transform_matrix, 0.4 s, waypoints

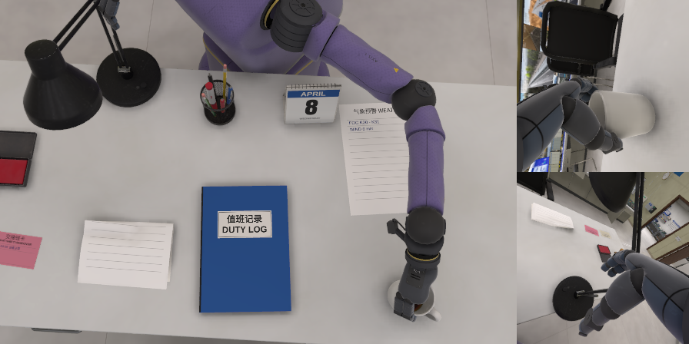R 413 16 260, 0 0 -100, 100 0 0, 83, tips 17 -11 104, 26 92 107, 7 92 107. L 350 868 81, -18 51 -84, -94 -34 -1, 72, tips 17 -1 106, 26 -88 106, 7 -88 106. Camera 619 648 1090, -19 -20 -96, -74 67 0
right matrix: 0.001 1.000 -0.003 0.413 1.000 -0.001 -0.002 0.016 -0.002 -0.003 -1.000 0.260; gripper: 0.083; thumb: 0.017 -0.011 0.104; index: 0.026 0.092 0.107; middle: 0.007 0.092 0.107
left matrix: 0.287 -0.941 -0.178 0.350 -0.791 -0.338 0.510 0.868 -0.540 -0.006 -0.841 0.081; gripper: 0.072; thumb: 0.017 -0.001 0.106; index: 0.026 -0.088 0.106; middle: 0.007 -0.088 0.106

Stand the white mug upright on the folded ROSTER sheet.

right matrix: 0.001 1.000 -0.002 0.414 1.000 -0.001 -0.001 0.016 -0.001 -0.002 -1.000 0.260
left matrix: 0.290 -0.940 -0.179 0.351 -0.792 -0.341 0.507 0.869 -0.538 -0.005 -0.843 0.094; gripper: 0.057; thumb: 0.018 -0.029 0.105; index: 0.026 -0.066 0.107; middle: 0.007 -0.076 0.108
